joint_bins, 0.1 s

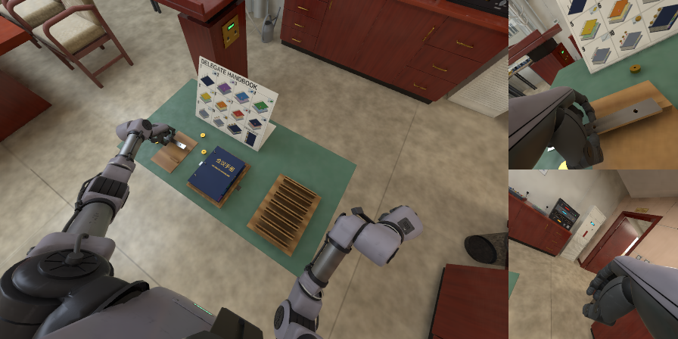R joints 1 -10 120 -44 -67 32, 477 -336 224, 31 -26 -91, 70 -59 41, 15, tips 15 31 125, 22 61 125, 5 62 125, -12 62 121, -31 63 110. L joints 17 44 51 64 -47 -27, 472 641 12, -1 -11 -99, -99 -13 2, 9, tips 15 -29 108, 22 -60 109, 5 -44 63, -12 -42 56, -28 -39 51. Torso joints 519. Base. Camera 212 25 807, 35 17 -92, 43 -90 0

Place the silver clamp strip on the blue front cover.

128 128 128 128 128 128 40 128 128 128 128 128 128 128 128 128 128 128 128 128 128 128 123 131 138 126 127 138 0 128 128 128 128 128 128 128 128 128 128 127 127 128 128 128 128 128 128 128
